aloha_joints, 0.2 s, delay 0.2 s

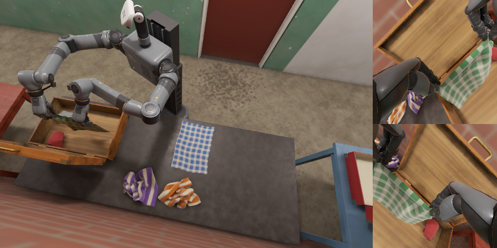R joints 73 61 -50 92 86 -69 8, 674 -160 1089, 0 0 -100, 79 62 0, 0, tips 17 39 124, 24 51 125, 6 50 125, -13 47 121. L joints 90 46 -69 110 63 -98 97, 583 11 1089, 0 -1 -100, -95 -31 0, 0, tips 14 -40 124, 24 -52 125, 6 -51 125, -13 -48 121. Torso joints 618. Base. Camera 565 682 1999, -32 -22 -92, -62 79 3
[1.573, 0.797, -1.203, 1.912, 1.102, -1.719, 1.698, 0.00, 0.014, -0.040, 0.124, 0.024, -0.052, 0.125, 0.006, -0.051, 0.125, -0.013, -0.048, 0.121, 1.270, 1.068, -0.872, 1.614, 1.497, -1.203, 0.143, 0.00, 0.017, 0.039, 0.124, 0.024, 0.051, 0.125, 0.006, 0.050, 0.125, -0.013, 0.047, 0.121, 0.618, 0.000, 0.000, 0.000]

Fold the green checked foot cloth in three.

[1.504, 0.789, -1.254, 1.928, 1.020, -1.670, 1.728, 0.00, 0.023, -0.083, 0.099, 0.022, -0.025, 0.111, 0.006, -0.038, 0.117, -0.013, -0.048, 0.121, 1.198, 1.057, -0.894, 1.634, 1.443, -1.132, 0.146, 0.00, 0.023, 0.079, 0.100, 0.022, 0.025, 0.111, 0.006, 0.038, 0.118, -0.013, 0.048, 0.121, 0.618, 0.000, 0.000, 0.000]
